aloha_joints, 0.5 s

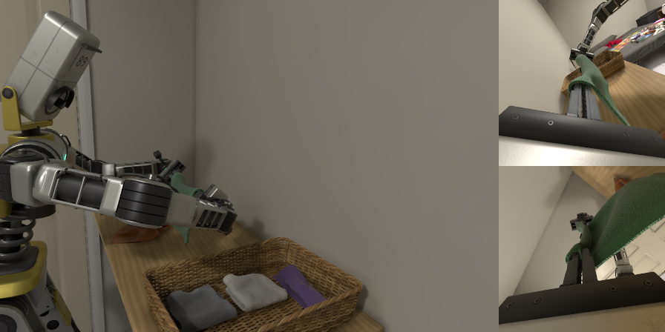R joints 88 48 -112 89 18 54 14, 471 -63 220, -2 100 0, -69 -2 -73, 4. L joints 36 51 -34 86 146 -71 50, 465 169 219, 3 -100 0, -69 -2 -72, 4. Torso joints 444. Base. Camera 181 -1028 532, 43 88 -21, 90 -43 4
[0.630, 0.890, -0.590, 1.505, 2.556, -1.238, 0.881, 0.04, 1.543, 0.833, -1.955, 1.545, 0.308, 0.944, 0.248, 0.04, 0.444, 0.000, 0.000, 0.000]

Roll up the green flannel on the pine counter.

[0.619, 0.872, -0.572, 1.486, 2.537, -1.257, 1.255, 0.02, 1.582, 0.807, -2.034, 1.530, 0.372, 0.961, 0.577, 0.00, 0.446, 0.000, 0.000, 0.000]
